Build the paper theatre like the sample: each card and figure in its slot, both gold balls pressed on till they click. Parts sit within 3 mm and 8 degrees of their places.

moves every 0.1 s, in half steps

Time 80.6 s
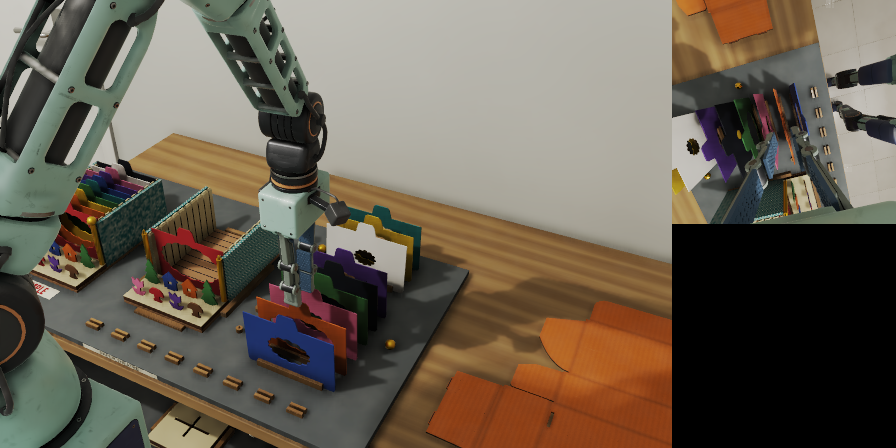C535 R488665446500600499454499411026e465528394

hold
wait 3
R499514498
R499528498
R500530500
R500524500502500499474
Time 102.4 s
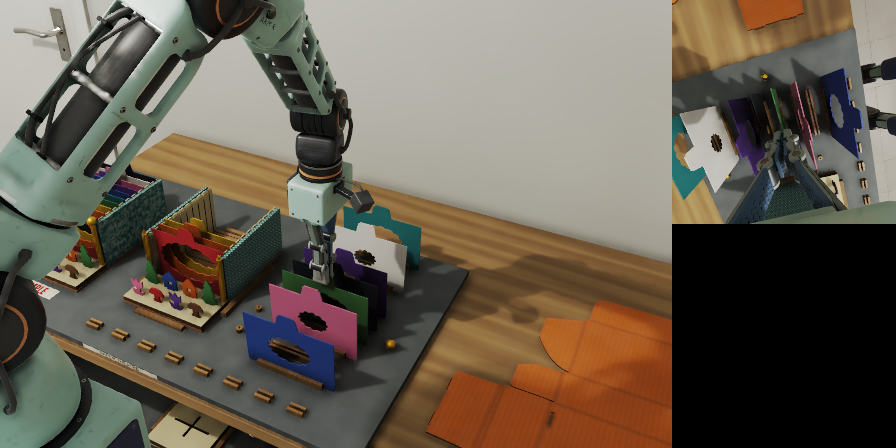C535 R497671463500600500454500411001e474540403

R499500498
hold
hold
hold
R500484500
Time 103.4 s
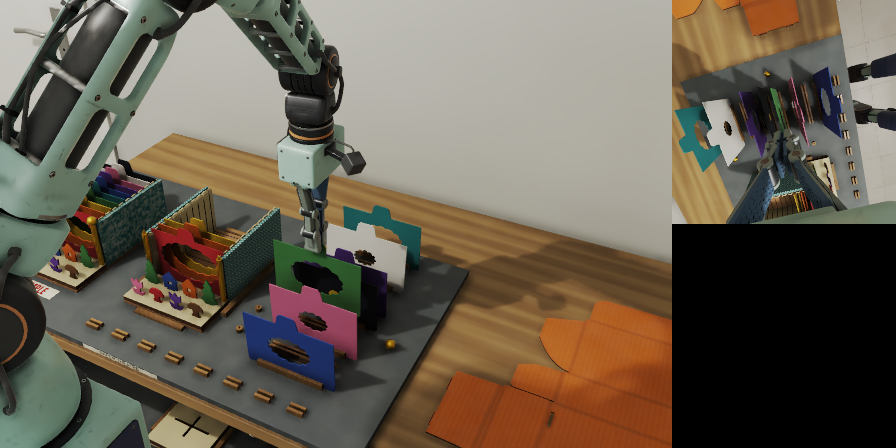C535 R494656465500600500454501411001e468533399

R453438537
R445444543
R433448550
R427454553
R424458554
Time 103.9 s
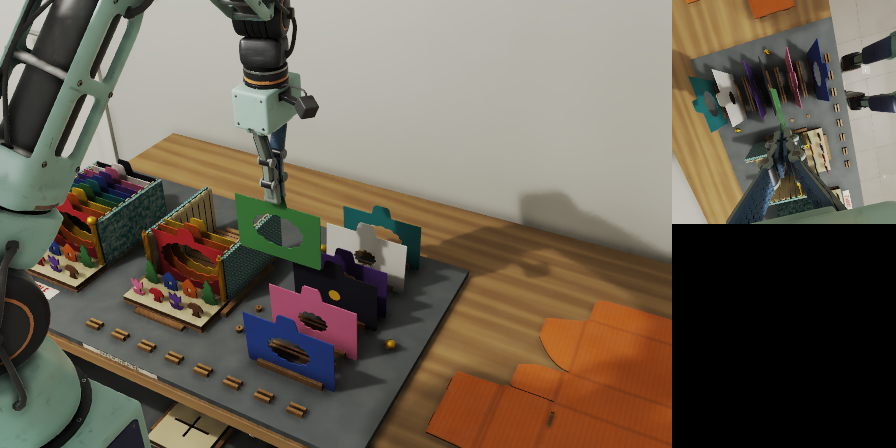C535 R476640478501600500454500411001e459528402

R423462557e478502525
R422468560
R423474557
R421478558
R423484557
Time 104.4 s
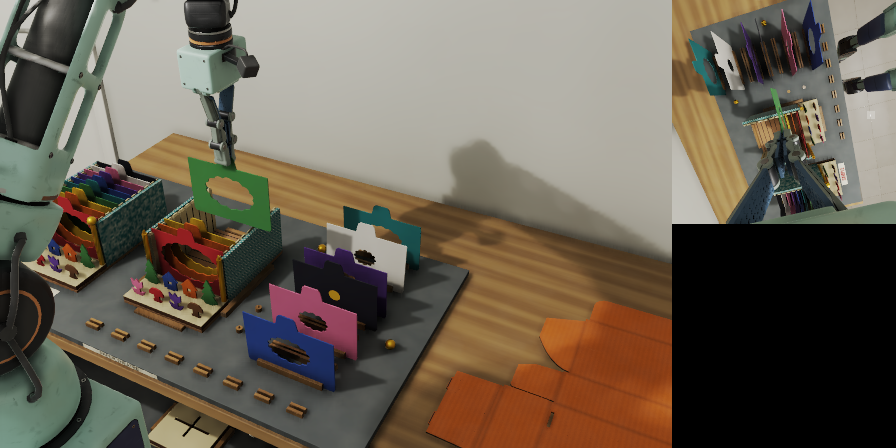C535 R457633492501600500454500411001e452530410

R431496551
R443508543
R456522533
R469534523e501522526
R483538512501500502500
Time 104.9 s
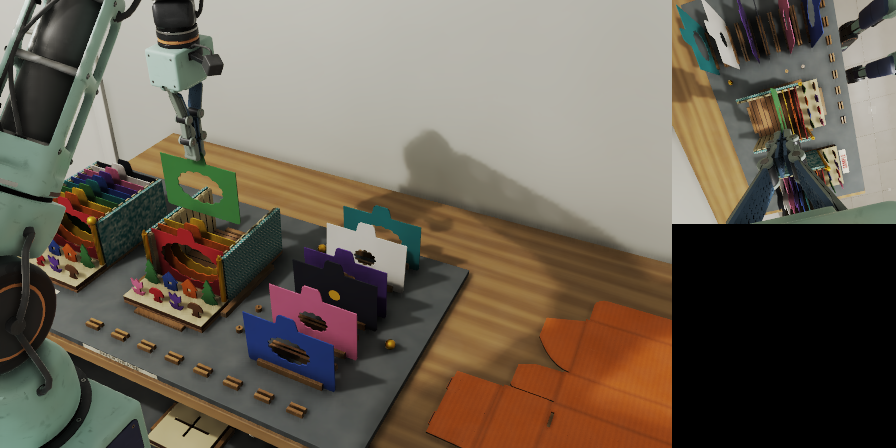C535 R442637503501600500454500411001e448536420

R495534504
R498520501
hold
R500500500
hold
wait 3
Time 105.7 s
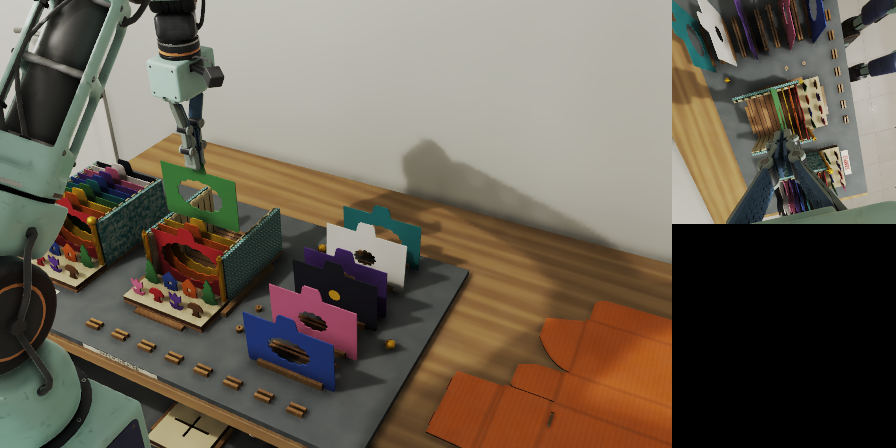C535 R442641503500600500454500411001e449538422

R501504502
R502510504
R502510504
R501508502
R500512500
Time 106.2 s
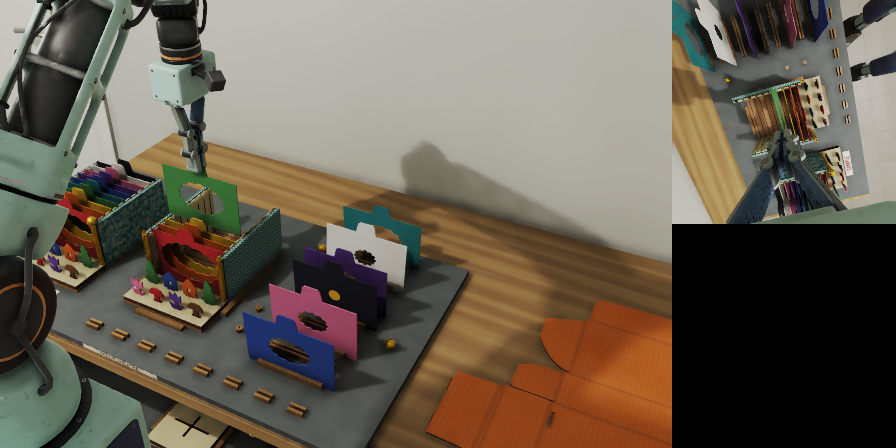C535 R442643504500600500454500411001e449539423

R500524500
R500542500
R500558500
R500572500
R500576500
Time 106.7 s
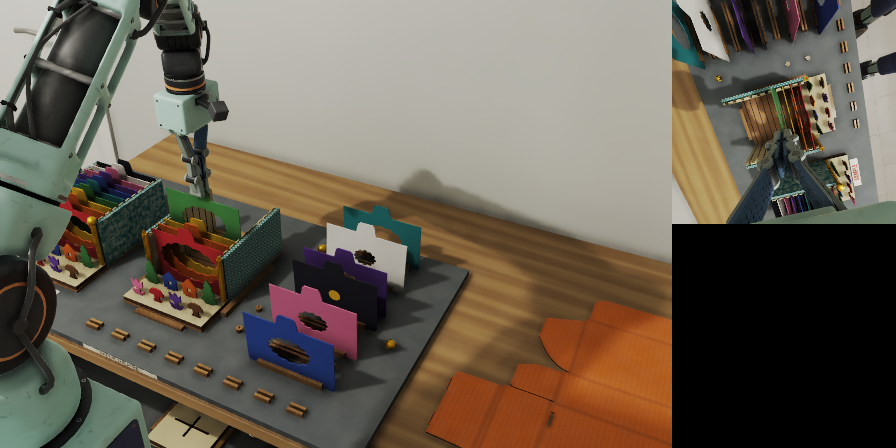C535 R442657504500600500454500411001e450543427

R500570500
R498554501e506526519
R500536500e506518513
R500522500e503510507
R500510500e502506504
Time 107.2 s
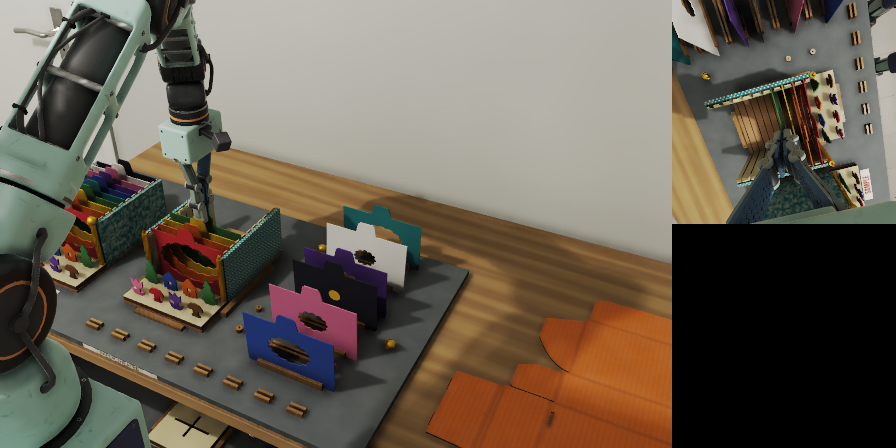C535 R442669504500600500454500411001e451549432

Re500502500
hold
hold
R502498504
R502498505500502500510
R502498505500500500506
